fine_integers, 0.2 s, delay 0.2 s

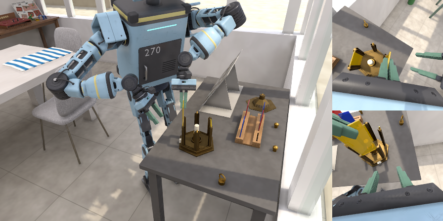R 381 -196 175, 46 36 -81, 62 -79 0, 50. L 427 -87 225, 44 -34 -83, -61 -79 1, 3. Base. Camera 1179 -611 806, -72 42 -55, 52 85 -4
38061,-19572,17462,-26560,-9151,-8550,4962,42719,-8702,22539,26846,-9097,8089,349,0,0,0

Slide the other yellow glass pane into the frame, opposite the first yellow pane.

38072,-19595,17447,-26560,-9151,-8549,4962,42733,-8706,19573,26843,-9096,8089,49,-3,-1,-2
